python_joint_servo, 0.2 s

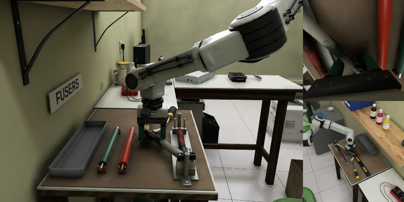R joints -64 73 113 90 -72 -68 55, 749 115 12, 0 0 -100, 100 3 0, 58. Torso joints 423. Base. Camera 698 876 398, 7 -95 -31, -100 -7 0
arm.servo_j([-1.126, 1.277, 1.981, 1.572, -1.252, -1.180, 0.965])
arm.gripper.move(0.058)
torso.move(0.423)
base.move(0.000, 0.000, 0.000)

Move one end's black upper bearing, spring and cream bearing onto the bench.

arm.servo_j([-1.125, 1.277, 1.981, 1.570, -1.252, -1.180, 0.966])
arm.gripper.move(0.062)
